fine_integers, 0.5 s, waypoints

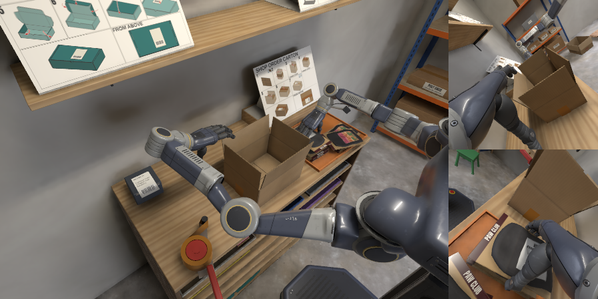R 549 -273 75, -3 1 -100, -2 100 1, 96, tips 17 -19 119, 21 114 120, 4 112 122, -13 111 120, -28 104 102. L 588 270 283, 0 -37 -93, 0 93 -37, 96, tips 15 36 106, 21 -129 107, 4 -130 108, -12 -131 104, -31 -125 83. Base. Camera 74 648 932, 55 -45 -70, -63 -78 0
54902,-27290,7548,296,-31090,-208,9600,1699,-1877,11948,2072,11407,11967,357,11171,12228,-1280,11146,11962,-2822,10419,10233,58777,26979,28274,-1,-30845,5932,9600,1529,3607,10627,2130,-12931,10669,436,-13044,10793,-1208,-13072,10427,-3065,-12485,8335,0,0,0

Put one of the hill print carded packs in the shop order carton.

54925,-27268,10113,282,-31073,-210,9600,1156,-930,12139,2030,10093,12404,383,10717,12324,-1243,10617,12132,-2825,10431,10255,58731,27001,28295,-1,-30849,5939,9600,1523,3600,10629,2126,-12934,10663,427,-13090,10787,-1277,-13161,10453,-3088,-12486,8340,-8,-11,0
